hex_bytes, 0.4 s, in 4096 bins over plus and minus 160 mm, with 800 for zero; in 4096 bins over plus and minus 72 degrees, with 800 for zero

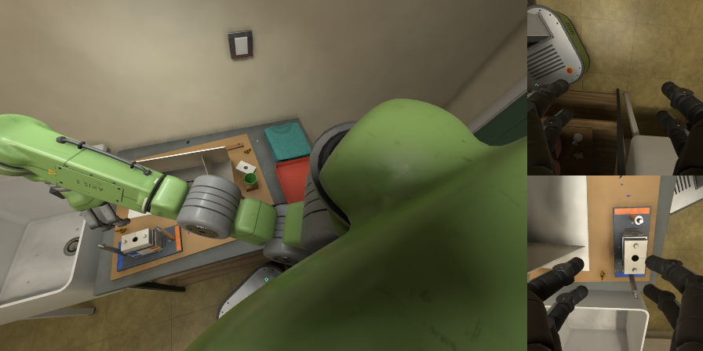R -383 481 205, -2 100 1, 31 2 -95, 66, tips 18 -41 146, 18 41 147, -18 41 146, -18 -41 146. L -394 679 -283, 0 100 0, -95 0 -31, 101, tips 18 58 147, 18 -58 147, -18 -58 147, -18 59 147. Base. Camera 729, 0 84 54, 100 0 0

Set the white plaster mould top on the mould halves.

B2F3F859683D7C782A79280080080080080080080080080080080080080080080080080080033A800800800800800800800800800800800800800800800
